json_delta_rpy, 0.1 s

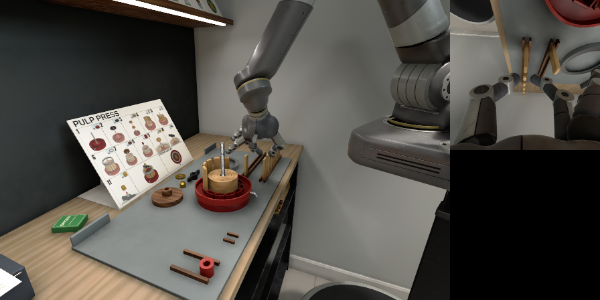R 427 157 125, 22 -48 -85, 91 41 0, 20, tips 0 -22 176, 30 124 157, 0 21 178, -30 125 157. Base. Camera -89 778 429, 71 -61 -35, -65 -76 -2

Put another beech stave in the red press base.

{"arm": {"position": {"x": 1.3, "y": 0.4, "z": -4.3}}}
